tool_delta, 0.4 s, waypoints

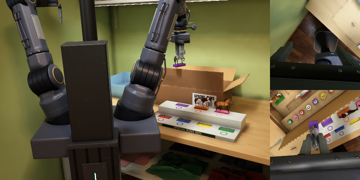R 222 266 1404, 0 100 0, 48 0 -87, 17. L -447 61 1436, 0 100 0, 100 0 4, 110. Base. Camera 565, -1 30 95, 100 4 0

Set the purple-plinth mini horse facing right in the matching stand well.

R476540503500500571495 L500500500500500500500 B500500500
